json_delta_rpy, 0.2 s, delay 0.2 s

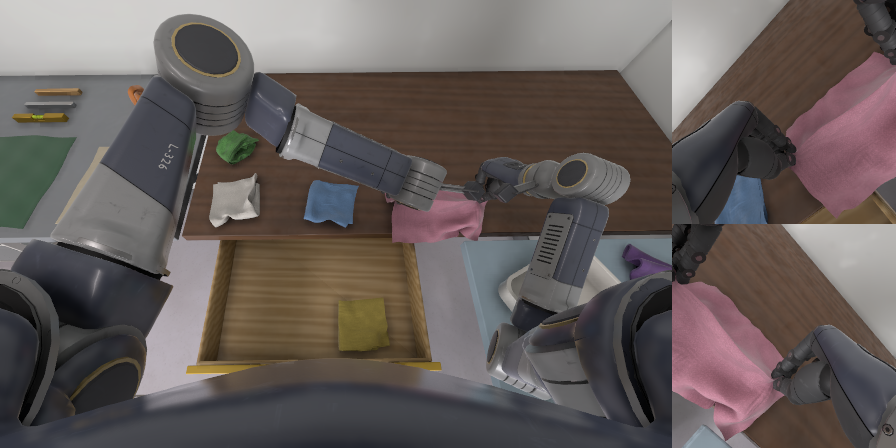R 448 -337 867, 0 1 -100, 97 26 0, 0, tips 13 38 124, 22 47 125, 7 50 125, -12 47 122, -27 49 110. L 444 -153 868, 0 0 -100, -99 15 0, 0, tips 14 -38 125, 21 -49 125, 4 -47 125, -13 -47 122, -28 -49 109. Base. Head 0 63. Camera 96 -2 1413, 45 0 -89, 0 -100 0

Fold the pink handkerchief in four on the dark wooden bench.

{"right": {"position": {"x": 1.4, "y": 1.1, "z": 16.2}, "rotation": {"roll": -0.3, "pitch": 0.0, "yaw": -0.4}}, "left": {"position": {"x": 2.6, "y": 1.1, "z": 16.0}, "rotation": {"roll": 0.0, "pitch": 0.1, "yaw": -0.3}}}
